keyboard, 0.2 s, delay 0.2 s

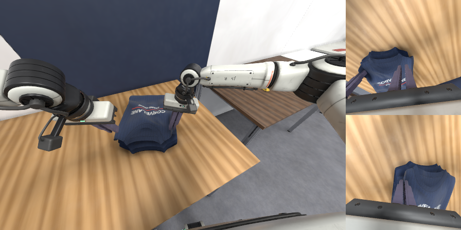R -4 419 341, -24 97 -1, -97 -24 -4, 4. L -222 338 264, -1 93 37, -100 0 -4, 12. Base. Head -8 45. Camera 519, 0 71 71, 100 0 0

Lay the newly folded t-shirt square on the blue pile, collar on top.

R> a1 f3 x1
